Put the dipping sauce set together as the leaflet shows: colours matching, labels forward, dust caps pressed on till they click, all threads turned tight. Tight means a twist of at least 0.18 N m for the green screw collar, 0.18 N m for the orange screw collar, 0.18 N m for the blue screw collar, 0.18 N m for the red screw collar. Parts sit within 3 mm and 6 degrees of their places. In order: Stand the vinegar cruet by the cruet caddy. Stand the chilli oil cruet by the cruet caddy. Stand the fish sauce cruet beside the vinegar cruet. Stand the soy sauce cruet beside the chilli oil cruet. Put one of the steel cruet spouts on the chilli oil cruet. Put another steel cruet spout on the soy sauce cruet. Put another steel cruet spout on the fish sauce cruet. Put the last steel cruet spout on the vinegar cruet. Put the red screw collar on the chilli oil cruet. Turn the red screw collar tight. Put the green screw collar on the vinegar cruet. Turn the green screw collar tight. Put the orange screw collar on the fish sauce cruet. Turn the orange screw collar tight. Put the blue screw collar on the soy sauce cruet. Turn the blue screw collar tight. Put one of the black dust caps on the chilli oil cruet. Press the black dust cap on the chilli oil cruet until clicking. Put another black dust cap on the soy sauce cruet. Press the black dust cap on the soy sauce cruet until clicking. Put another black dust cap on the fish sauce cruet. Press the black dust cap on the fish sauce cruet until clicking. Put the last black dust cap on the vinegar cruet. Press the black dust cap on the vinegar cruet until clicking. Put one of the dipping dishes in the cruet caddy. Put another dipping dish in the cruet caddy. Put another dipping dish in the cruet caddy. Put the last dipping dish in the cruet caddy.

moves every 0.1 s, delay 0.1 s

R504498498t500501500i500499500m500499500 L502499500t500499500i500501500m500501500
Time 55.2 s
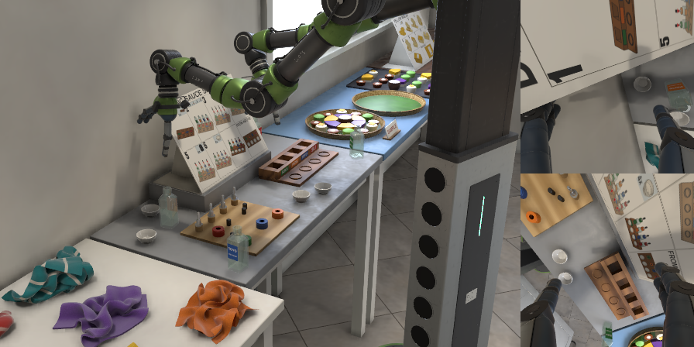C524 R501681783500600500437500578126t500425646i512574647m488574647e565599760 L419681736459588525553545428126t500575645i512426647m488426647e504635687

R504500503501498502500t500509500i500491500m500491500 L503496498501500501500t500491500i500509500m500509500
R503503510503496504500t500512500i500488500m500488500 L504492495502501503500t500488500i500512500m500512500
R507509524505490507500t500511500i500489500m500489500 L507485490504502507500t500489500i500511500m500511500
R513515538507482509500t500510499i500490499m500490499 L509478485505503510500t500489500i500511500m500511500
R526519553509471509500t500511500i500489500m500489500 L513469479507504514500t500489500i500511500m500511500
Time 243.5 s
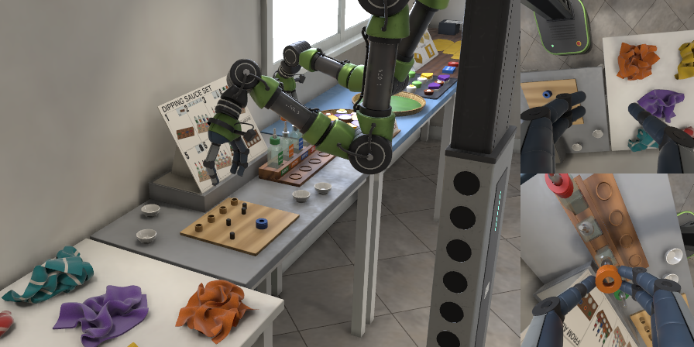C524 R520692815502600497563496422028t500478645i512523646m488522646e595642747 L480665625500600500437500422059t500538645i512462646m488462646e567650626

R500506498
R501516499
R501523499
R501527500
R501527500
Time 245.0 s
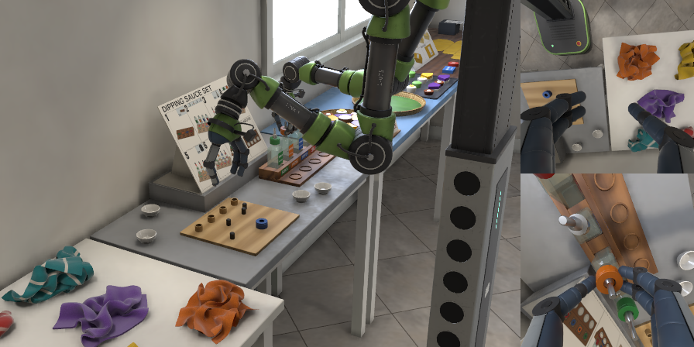C524 R520705815502600497563497422028t500478644i512524646m488522646e595642747 L480665625500600500437500422059t500538645i512462646m488462646e567650626

hold
hold
R503503499500521500500
R503503500499543500500
R503503500499561500500
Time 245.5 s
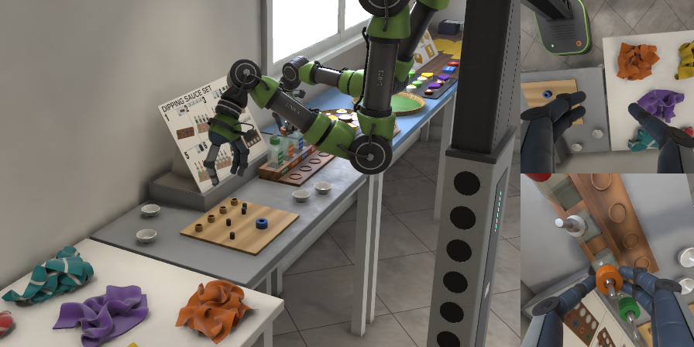C524 R520705815502600497555497416028t500478644i512524646m488522646e595642747 L481665625500600500437500422059t500538645i512462646m488462646e567650626

R503503500500567500500
R502499501501568500500
R502499500501568499500
R502499500501569499500
R502499500500569499500
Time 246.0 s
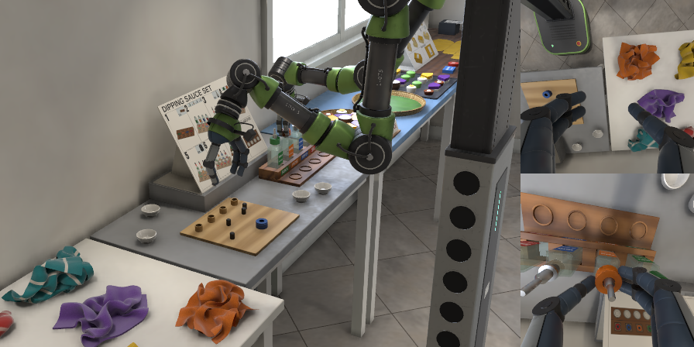C524 R520706815497600496465495406028t500477645i512523646m488522646e586638749 L480665625500600500437500422059t500538645i512462646m488462646e567650626

R502499500500568499500
R502499500500568499500
R502499499500568499500
R503499499500565499500
R503499499500546499500
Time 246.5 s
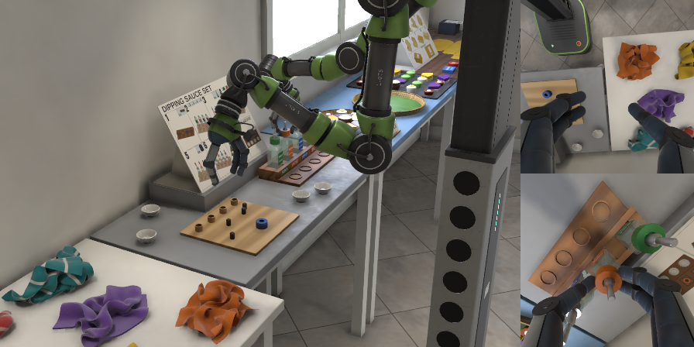C524 R520706815495600500403495477028t500477645i512523646m488522646e574627759 L480665625500600500437500422059t500538645i512462646m488462646e567650626

R503498499499525499500
hold
hold
R502499499500501500500
hold
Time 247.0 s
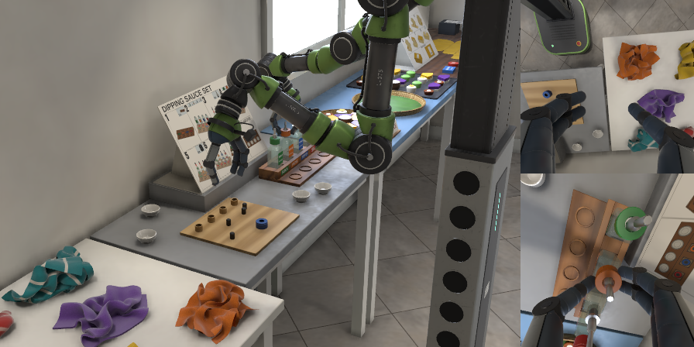C524 R521706815496600501400496508028t500477645i512523646m488522646e570620765 L480665625500600500437500422059t500538645i512462646m488462646e567650626

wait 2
R501499499t500504499i500496499m500497499
R501499499500496500500t500499500i500499500m500499500
R501499499500478501500t500498500i500502500m500502500
R500499499500457502500t500498500i500503500m500503500
R501499499499441503500t500497500i500504500m500504500
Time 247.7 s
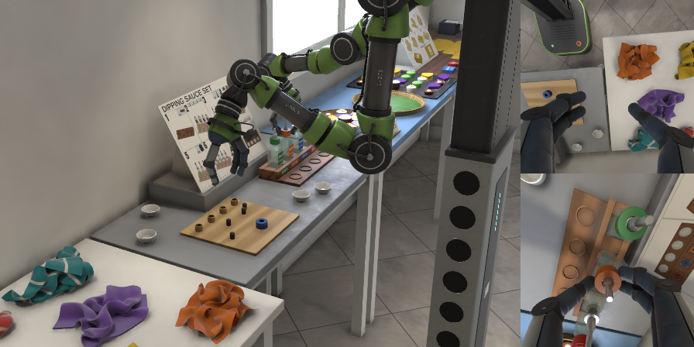C524 R521706815495600500400495496031t500475645i512524646m488523646e572624762 L480665625500600500437500422059t500538645i512462646m488462646e567650626

R501499499499435503500i500502500
R502499500499433503500
R501499500499432502500m500501500
R501499500499431501500t500499500i500501500m500501500
R501499500500432501500t500499500m500502500
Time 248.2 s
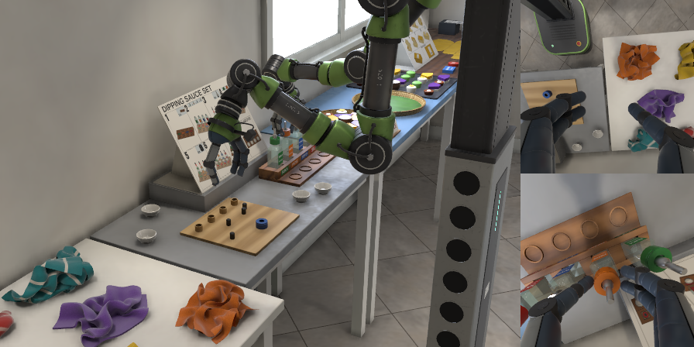C524 R520706815494600492436490424037t500472645i512527646m488526646e581633754 L480665625500600500437500422059t500538645i512462646m488462646e567650626

R501500500500432501500
R501499500501432501500
R500499500501432501500
R500499500501435501500
R500499500501454501500
